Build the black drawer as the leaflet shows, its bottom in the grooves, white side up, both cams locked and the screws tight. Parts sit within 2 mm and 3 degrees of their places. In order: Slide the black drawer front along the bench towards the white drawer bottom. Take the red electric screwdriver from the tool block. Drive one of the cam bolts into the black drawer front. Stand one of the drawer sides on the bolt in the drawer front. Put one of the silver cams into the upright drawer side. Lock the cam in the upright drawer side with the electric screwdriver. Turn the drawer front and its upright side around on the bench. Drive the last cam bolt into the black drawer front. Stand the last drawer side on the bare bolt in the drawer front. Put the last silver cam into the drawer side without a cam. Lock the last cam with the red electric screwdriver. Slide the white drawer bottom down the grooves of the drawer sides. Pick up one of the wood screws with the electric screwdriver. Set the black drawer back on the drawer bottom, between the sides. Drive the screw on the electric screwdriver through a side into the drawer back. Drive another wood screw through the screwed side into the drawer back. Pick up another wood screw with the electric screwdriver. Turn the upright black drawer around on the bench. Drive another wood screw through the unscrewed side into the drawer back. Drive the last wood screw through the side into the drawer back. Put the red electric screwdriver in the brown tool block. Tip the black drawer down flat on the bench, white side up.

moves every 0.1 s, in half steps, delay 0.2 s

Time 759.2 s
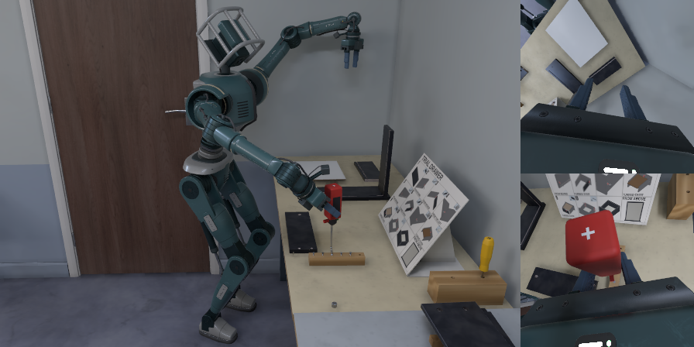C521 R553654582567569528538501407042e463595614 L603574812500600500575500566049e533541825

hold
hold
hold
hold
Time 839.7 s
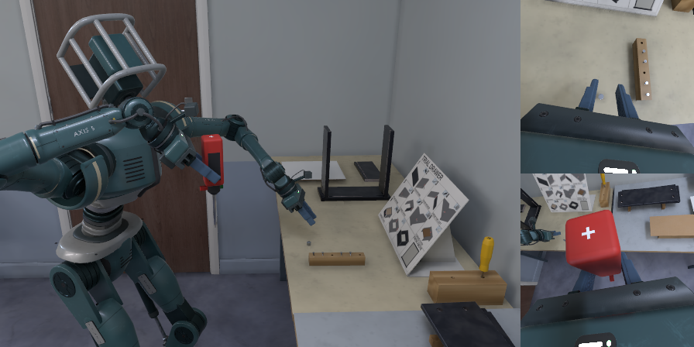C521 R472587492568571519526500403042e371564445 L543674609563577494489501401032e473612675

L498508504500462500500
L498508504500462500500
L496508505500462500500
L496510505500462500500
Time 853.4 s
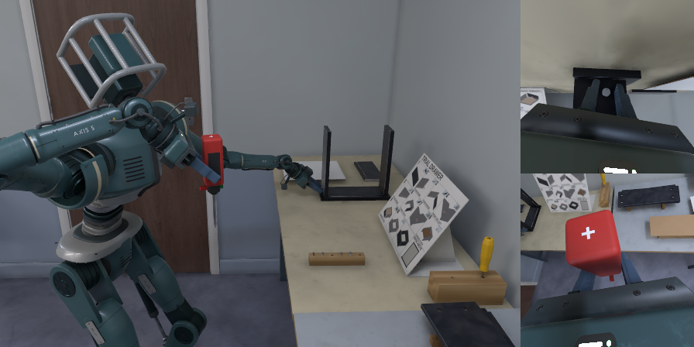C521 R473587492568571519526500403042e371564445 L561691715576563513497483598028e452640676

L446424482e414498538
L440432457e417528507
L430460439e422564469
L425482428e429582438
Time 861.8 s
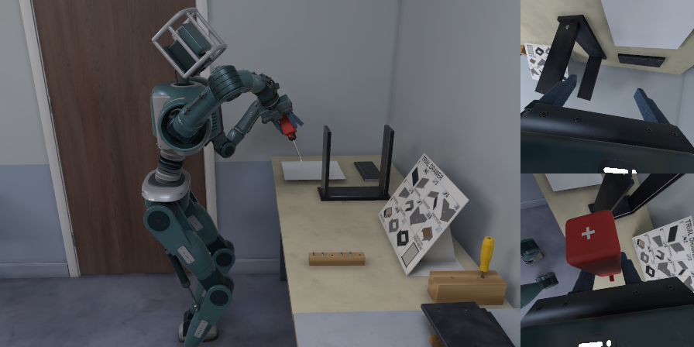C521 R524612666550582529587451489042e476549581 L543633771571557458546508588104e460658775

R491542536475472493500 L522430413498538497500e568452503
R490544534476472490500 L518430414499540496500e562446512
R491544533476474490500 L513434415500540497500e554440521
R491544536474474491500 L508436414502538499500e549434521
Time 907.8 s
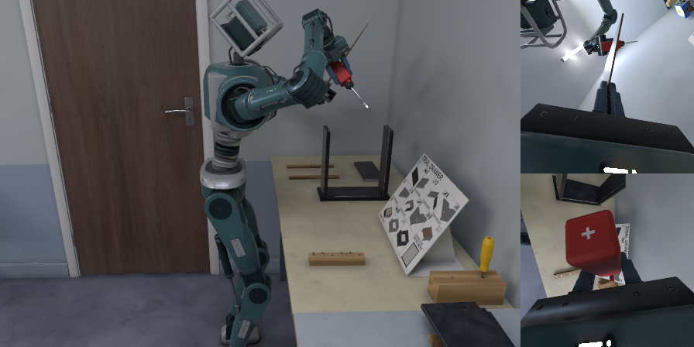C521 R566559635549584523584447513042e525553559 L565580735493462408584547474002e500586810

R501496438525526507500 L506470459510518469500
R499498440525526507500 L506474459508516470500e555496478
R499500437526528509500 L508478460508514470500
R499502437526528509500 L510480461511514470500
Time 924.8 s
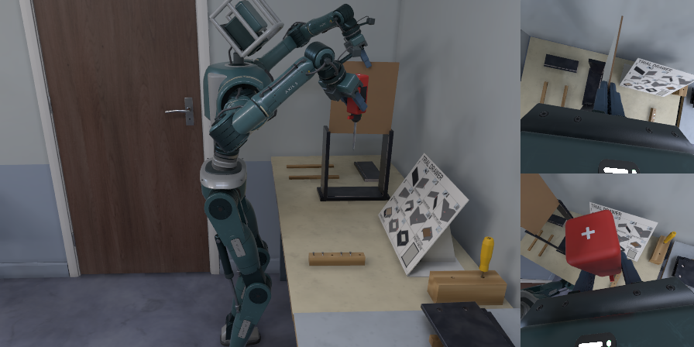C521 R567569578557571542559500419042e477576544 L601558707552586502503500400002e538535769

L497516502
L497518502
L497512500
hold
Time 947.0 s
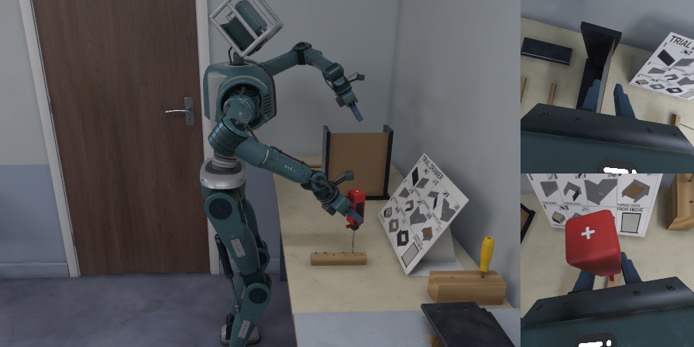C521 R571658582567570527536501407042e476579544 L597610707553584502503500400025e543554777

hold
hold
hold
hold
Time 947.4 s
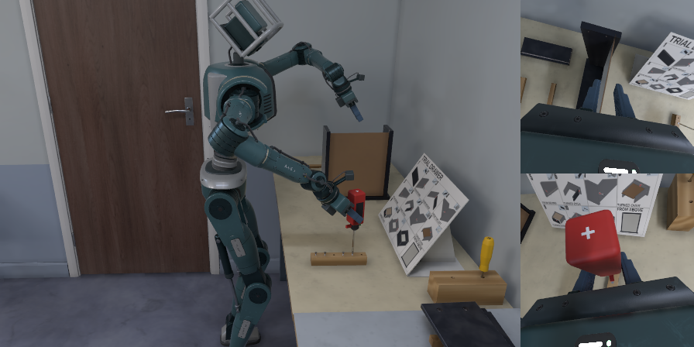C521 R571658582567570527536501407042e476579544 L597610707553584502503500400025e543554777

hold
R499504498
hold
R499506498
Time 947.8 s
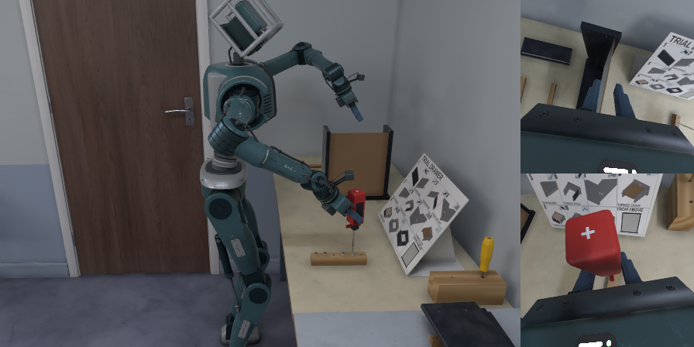C521 R571658582567569527536501407042e476579544 L597610707553584502503500400025e543554777

R500510497
hold
R499510498
hold
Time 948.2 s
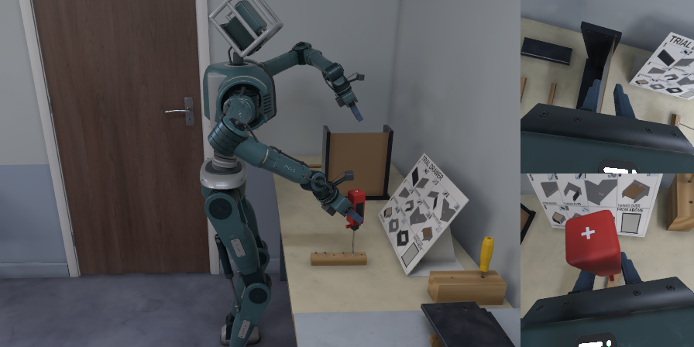C521 R571658582567569527536500407042e476579544 L597610707554584502503500400025e543554777

hold
hold
hold
hold
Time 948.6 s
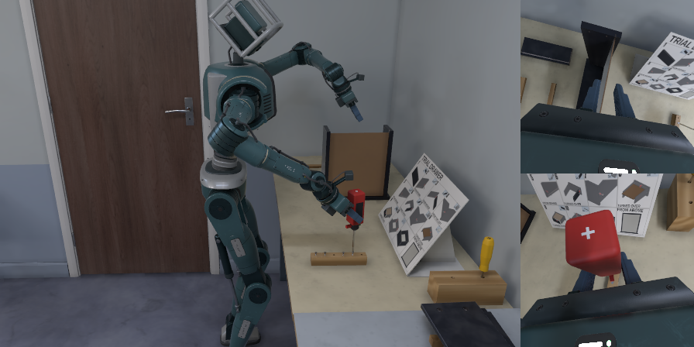C521 R571658582567569527537500407042e476579544 L597610707554584502503500400025e543554777

hold
R500492497
R499474498
R503456500
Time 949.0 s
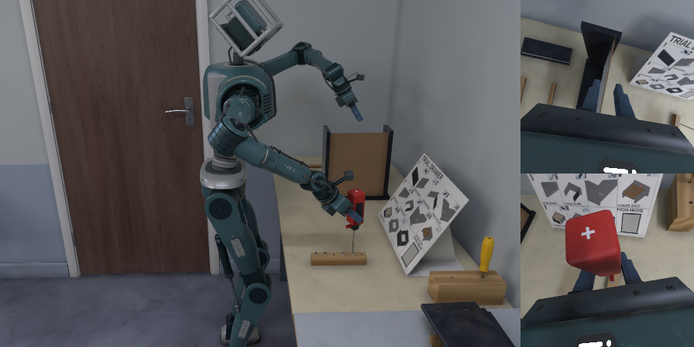C521 R571658581566570526536501407042e476579544 L597610707553584502503500400025e543554777

R501448502
R500436500
R500430500
R500450500
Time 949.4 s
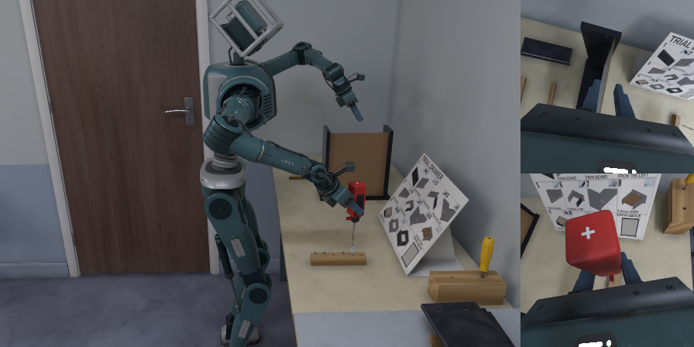C521 R571648581566570526536501407042e471577545 L597610707553584502503500400025e543554777

R500478500
hold
hold
hold
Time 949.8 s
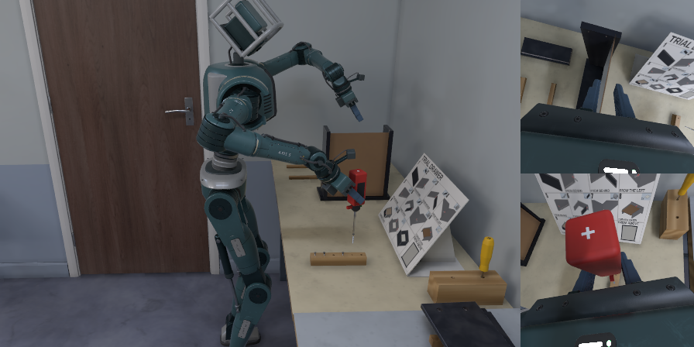C521 R571642581566570526536501407042e468576545 L597610707553584502503500400025e543554777

R498474501
R498450501
R498438501e480506507
R498444501
R500464500
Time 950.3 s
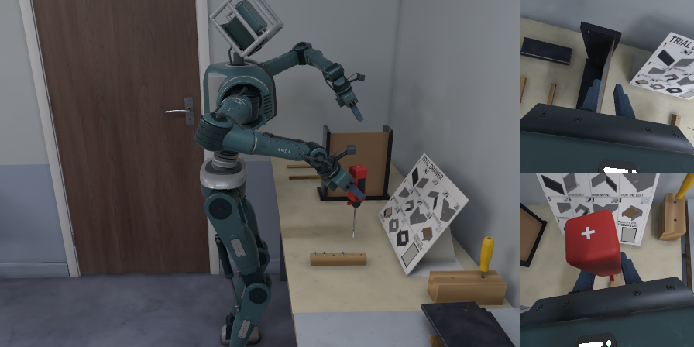C521 R571635581566570526536501407042e465576546 L597610707553584502503500400025e543554777

hold
hold
hold
hold
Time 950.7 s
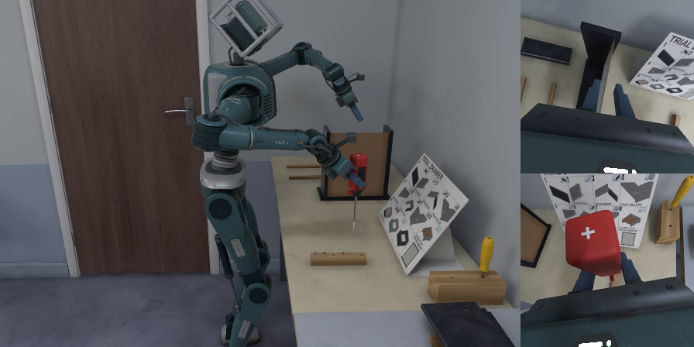C521 R571629581567570526536501407042e464577546 L597610707553584502503500400025e543554777

hold
hold
R502500499
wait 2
R498498501
hold
B499501497
B495503487
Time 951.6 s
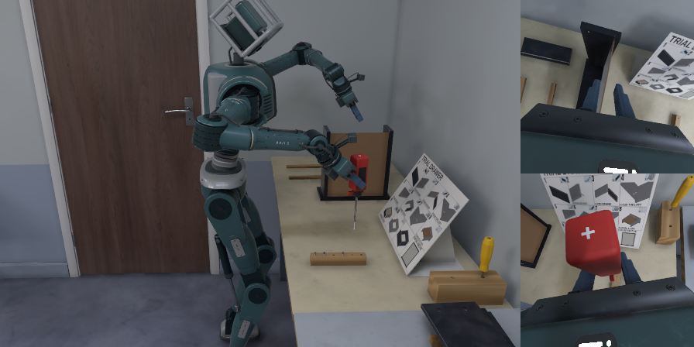C521 R571629581567570526536501407042e464577546 L597610707553584502503500400025e543554777

B491505472
B486508457
B482511445
B479514436
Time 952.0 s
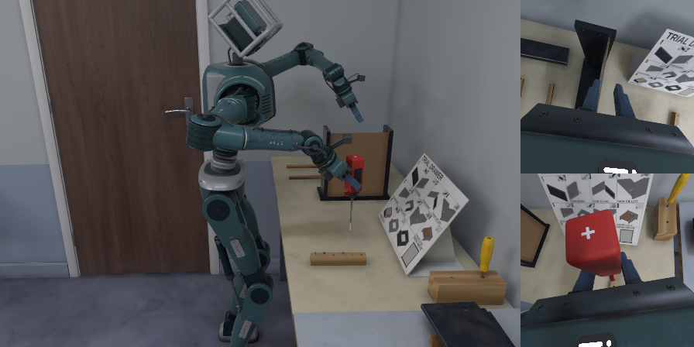C521 R563629577568570523531501405042e451577549 L596610702553585499498500400025e547554773

B478516430
B477517426
B477516426
B478515429
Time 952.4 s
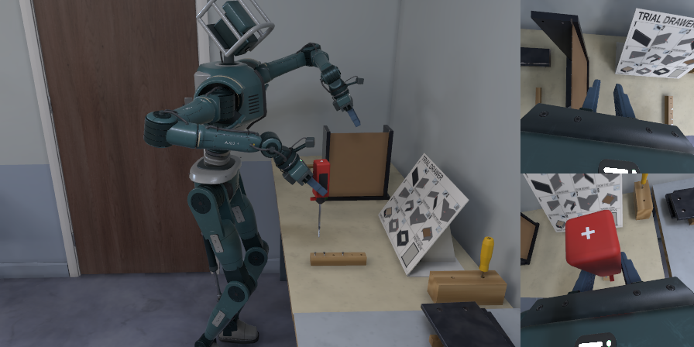C521 R533629567571570509512501401042e416577562 L589610683552585489479500402025e555554762

B480513437
B483511446
B487509459
B491506472
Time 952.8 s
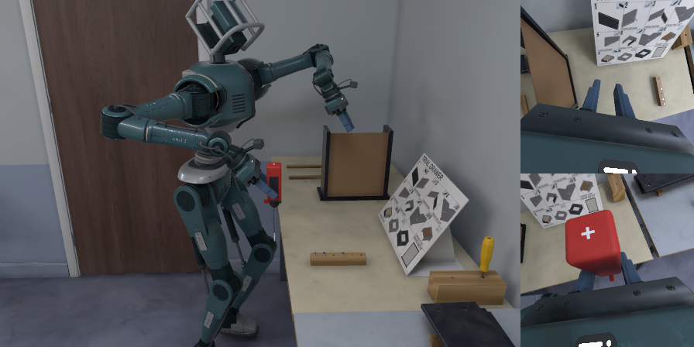C521 R501629563572570495492501400042e386577580 L579610665549584479460500409025e561554750

B496502486
B498501491
B497503484
B493505469
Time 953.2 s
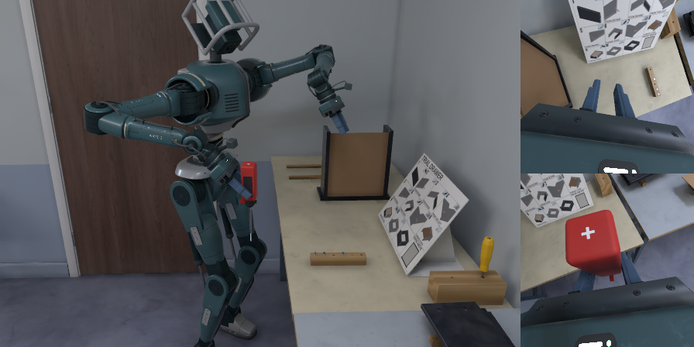C521 R489629563571570489485501401042e378577587 L574610659547584475453500412025e563554746

B490508454
B487510442
B485512433
B484513428
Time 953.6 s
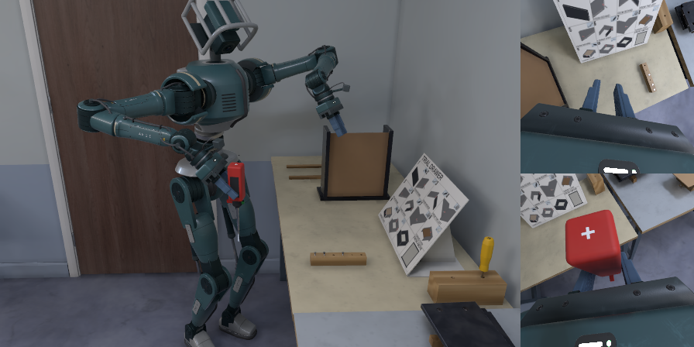C521 R474629563569570482475501403042e363577601 L568610650545585470444500417025e566554737

B484513425
B484513426
B485512431
B487511438
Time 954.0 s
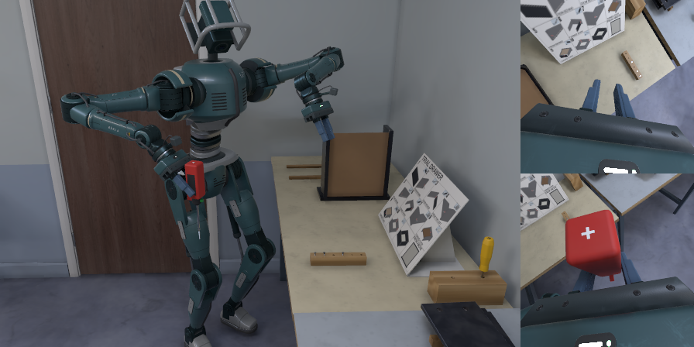C521 R441629570564570468455501411042e341577630 L553610634537585462428500431025e569554719

B490509449
B492506461
B495504475
hold
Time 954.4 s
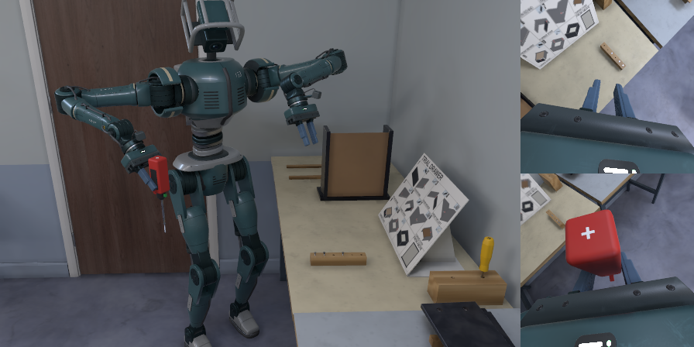C521 R417629579558570457440501420042e330577654 L538610624530584456417500444025e568554705

hold
hold
hold
hold
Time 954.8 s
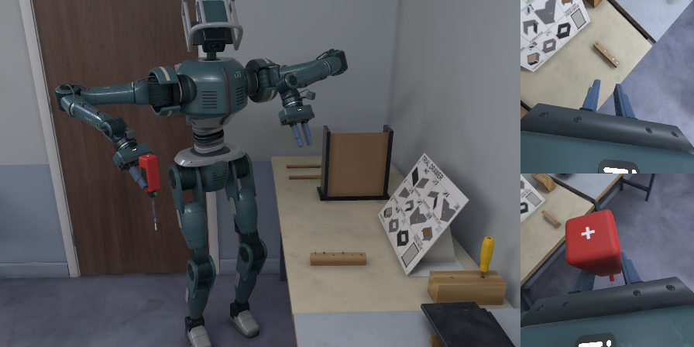C521 R413629581556570456438501422042e329577656 L535610622529584455415500447025e568554704

hold
hold
L528492536502504503540
L554486572503508508540
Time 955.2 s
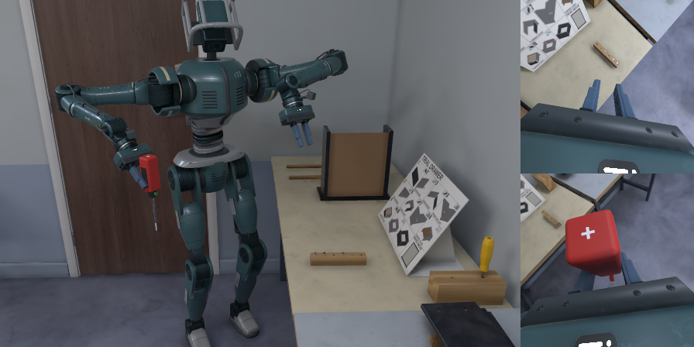C521 R413629581556570456438501422042e329577656 L535610622529584455415500447025e568554704

L565482591504510509540
L563484593505512511540
L560484592507512510540e520522628
L559486593506512508540e507524625
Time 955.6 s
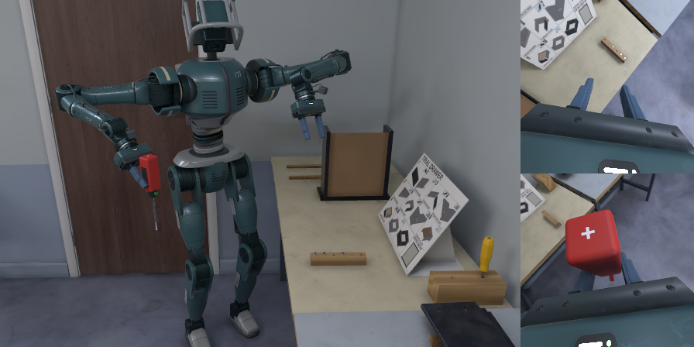C521 R413629581556570456438501422042e329577656 L547607640520588456412496453058e576558728

L555488596506510508540
L555492598509510509534
L550494599509512509500
L549496600509512506500
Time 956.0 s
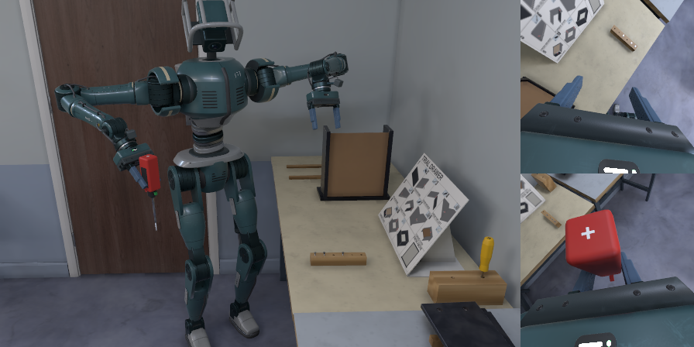C521 R413629581556570456438501422042e329577656 L559604660510591459409492460094e576565754

L545498603509512506500
L542500605509512506500
L542506608510512507500
L540510609512512506500
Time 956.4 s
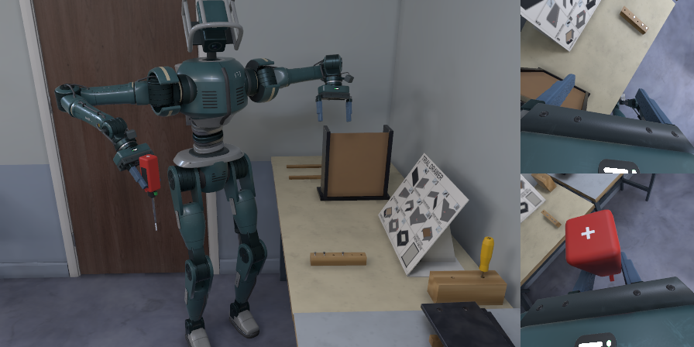C521 R413629581556570456438501422042e329577656 L569604682502593464406489468110e569575774

L537514608512512504500e458544554
L536518609512512504500
L535522608512512504500
L533528606514512502500
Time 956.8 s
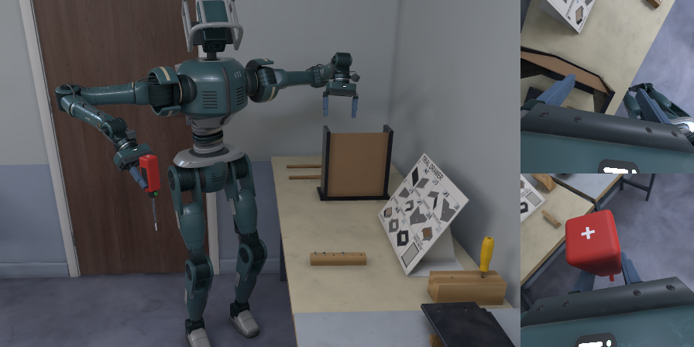C521 R413629581556570456438501422042e329577656 L577607705495596471404488476110e560584787

L533534606516512501500e454512542
L532540605516512501500e452490543
L534546603517510500500e452470543
L535550598517510500500e459458536
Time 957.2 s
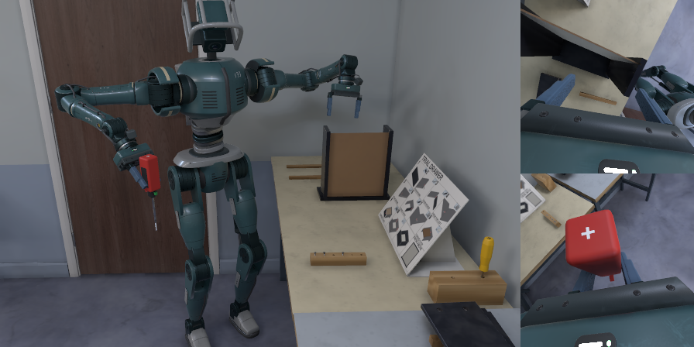C521 R413629581556570456438501422042e329577656 L583614727491598481402487483110e549587797

L538556596517510500500
L539562590516510498500
L542568583518510497500
L544572579518508497500
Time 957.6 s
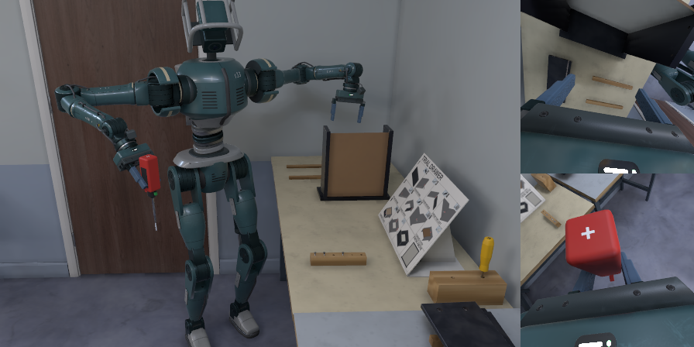C521 R413629581556570456438501422042e329577656 L591626747489599493401489489110e542581803

L548576571517508496500e508498494
L552580566517506496500e515504490
L556582558518506495500
L559584552518506495500
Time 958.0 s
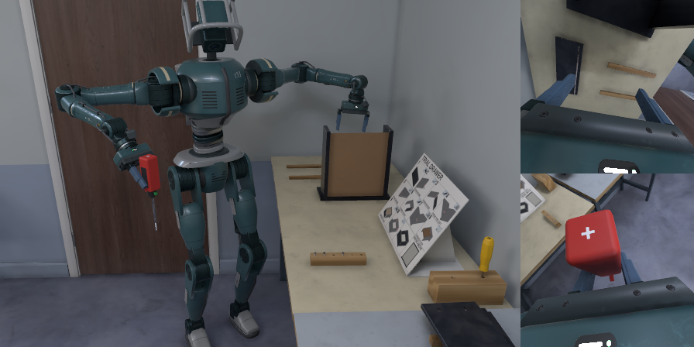C521 R413629581556570456438501422042e329576656 L601642763491599506401491494110e544580802

L561586545517504496500
L562586539515502494500e552504456
L565586533515502494500e562508442
L567586529515502494500e572500422
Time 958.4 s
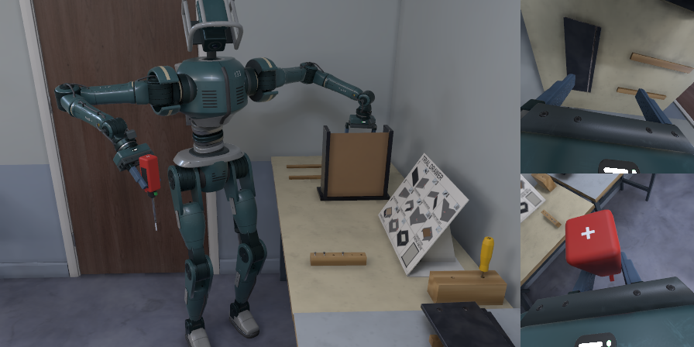C521 R413629581556570456438501422042e329576656 L613660773494598519400495496110e553579794

L570584526515502494500e581496396
L565578523513502494500e575510384
L545550512508502494500e544518417
L518520502e516514467
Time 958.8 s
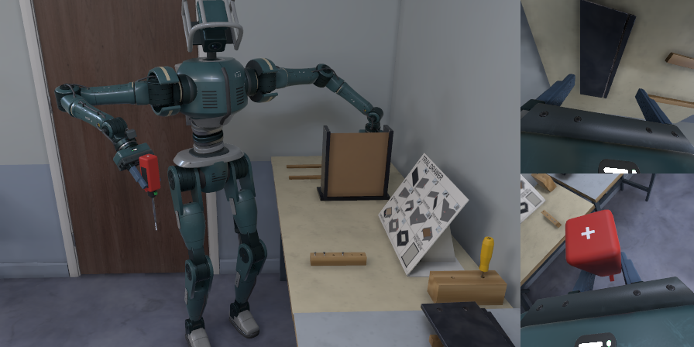C521 R413629581556570456438501422042e329577656 L627678780498595530400498497110e569580774

hold
L500500497
hold
hold
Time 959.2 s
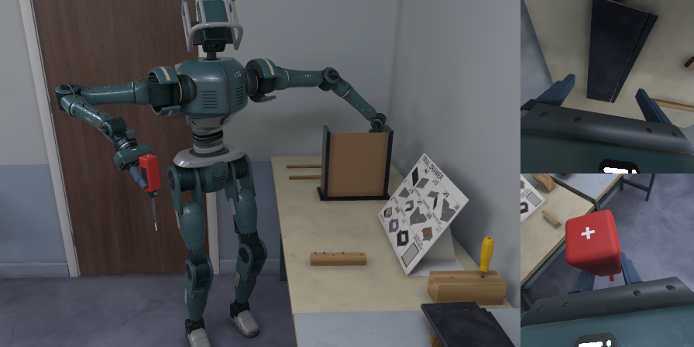C521 R413629581556570456438501422042e329577656 L630680780499595531400500498110e571582770

hold
hold
L500528497
L500556493e512538462
L498564494
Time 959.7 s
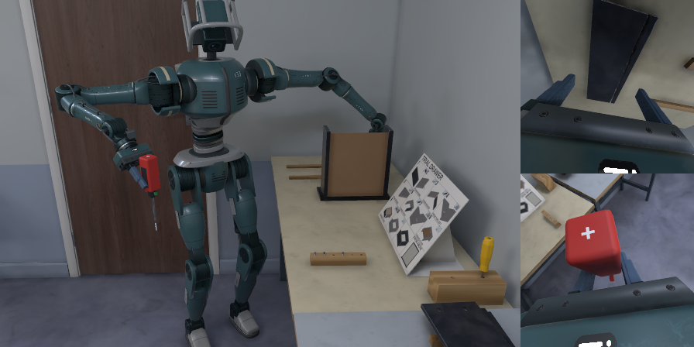C521 R413629581556570456438501422042e329577656 L630681780499595531400500498110e572582768

L496556498500498500500
L500544497
L499536498
L500522500
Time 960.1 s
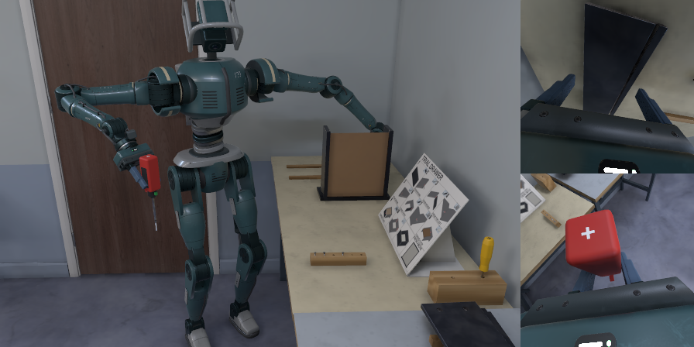C521 R413629581556570456438501422042e329577656 L629693778499595531400500497110e573592760

hold
hold
L500498500500500500460
L500500500500500500460
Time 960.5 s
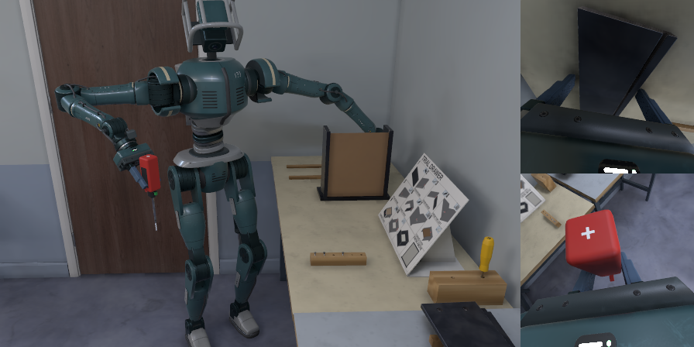C521 R413629581556570456438501422042e329577656 L629697778499595531400500497110e573595759

L501500502500500500460
L501500502500500500460
L500500500500500500490
L500500500500500500490
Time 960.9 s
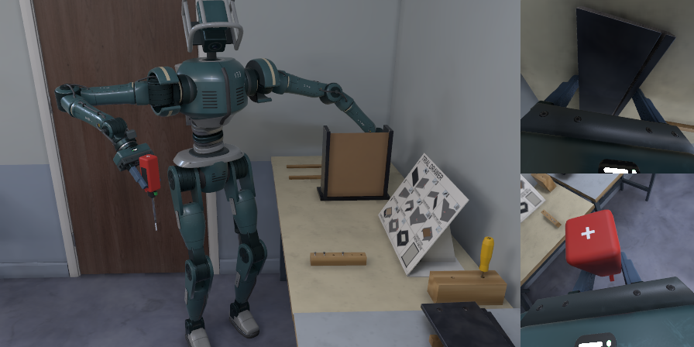C521 R413629581556570456438501422042e329577656 L630697778499595531400500497095e573595759

L500500500500500500490
hold
hold
hold
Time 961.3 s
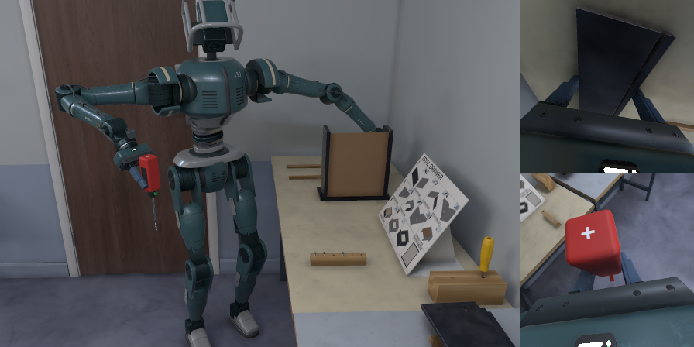C521 R413629581556570456438501422042e329577656 L630697778499595531400500497094e573595759

hold
L500466500
L500432500
L501414502
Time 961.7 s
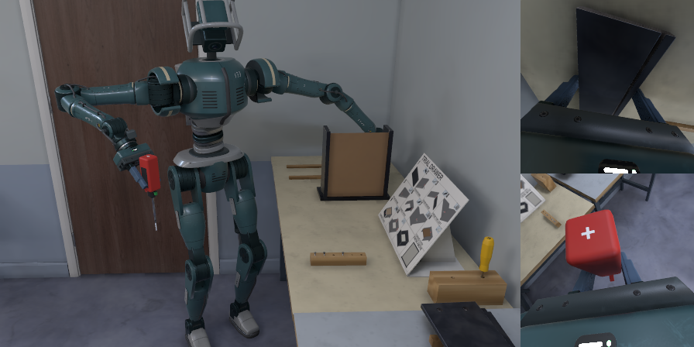C521 R413629581556570456438501422042e329577656 L629697778499595531400500497094e573593760

L499422498
L502450499
L500480500
hold
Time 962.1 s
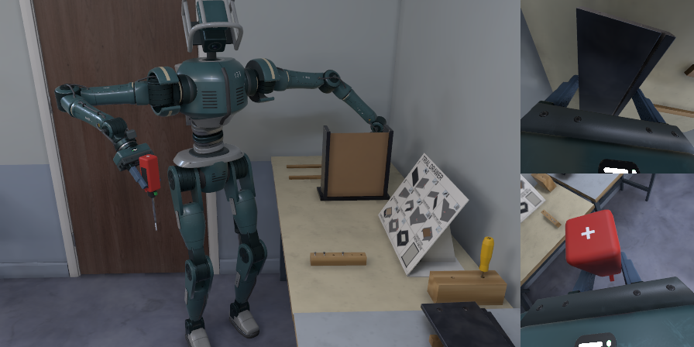C521 R413629581556570456438501422042e329577656 L630680778499595531400500497094e571582771

hold
hold
L502458499
L502416499
